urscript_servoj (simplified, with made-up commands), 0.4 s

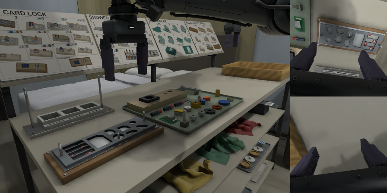R joints 76 60 -99 102 -71 -11 131, 428 -346 222, 0 0 -100, 0 100 0, 94. L joints 0 -1 40 108 -3 -108 -37, 338 486 191, 0 0 -100, 0 100 0, 94. Torso joints 615. Base. Camera -42 778 271, 70 -65 -29, -69 -73 -3
right: servoj([1.3202, 1.0458, -1.7217, 1.7882, -1.2358, -0.2000, 2.2893])
right: rq_move(0)
left: servoj([0.0068, -0.0186, 0.7024, 1.8885, -0.0609, -1.8826, -0.6446])
left: rq_move(0)
set_torso([0.615])
set_base([0.000, 0.000, 0.0000])

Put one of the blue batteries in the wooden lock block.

right: servoj([1.3198, 1.0467, -1.7218, 1.7886, -1.2353, -0.2002, 2.2887])
left: servoj([-0.0164, -0.0308, 0.6918, 1.8237, -0.0605, -1.7911, -0.6334])
left: rq_move(116)
